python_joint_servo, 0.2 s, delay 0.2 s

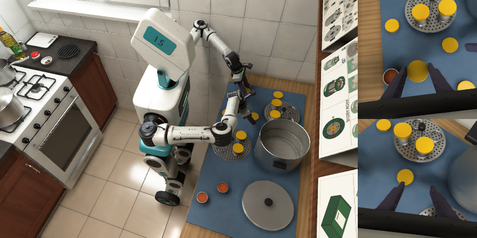R joints 95 -6 -106 85 -112 64 -106, 491 151 81, 43 21 -88, 43 -90 0, 70. L joints 98 84 -107 127 -112 64 -135, 440 347 93, 42 -3 -91, -7 -100 0, 58. Torso joints 390. Base. Camera 394 -747 1273, -22 54 -81, 96 26 -8
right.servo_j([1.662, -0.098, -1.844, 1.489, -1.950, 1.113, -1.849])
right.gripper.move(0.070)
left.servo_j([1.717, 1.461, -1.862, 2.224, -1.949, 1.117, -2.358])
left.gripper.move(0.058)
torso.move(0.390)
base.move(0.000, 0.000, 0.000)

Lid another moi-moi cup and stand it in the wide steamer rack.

right.servo_j([1.603, -0.161, -1.830, 1.294, -1.869, 0.954, -2.263])
left.servo_j([1.718, 1.462, -1.862, 2.224, -1.948, 1.117, -2.359])
left.gripper.move(0.048)
